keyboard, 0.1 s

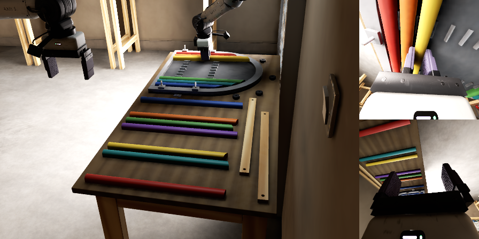R -309 371 910, 0 100 0, -97 0 24, 94. L 88 631 1661, 6 99 14, -23 15 -96, 21. Base. Camera 669, -3 50 86, 100 6 0

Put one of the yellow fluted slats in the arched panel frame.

L> d1 f2 w1 z10
